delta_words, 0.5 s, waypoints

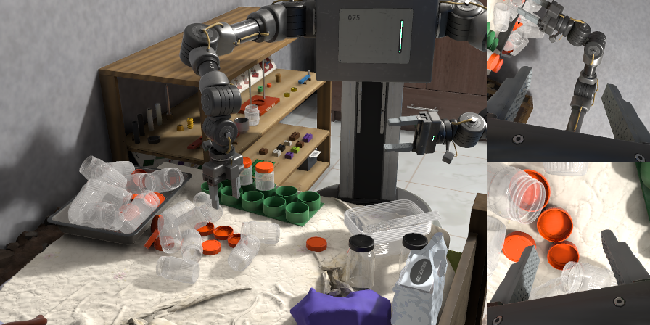R -88 817 1456, 1 100 0, 71 -1 71, 67. L 358 655 1472, -100 0 -5, 1 -96 -27, 76. Base. Camera 923, -2 44 90, 100 5 0

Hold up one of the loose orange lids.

R left 12 down 38 near 20 tipnear 1 cw 7 L right 0 B500500500
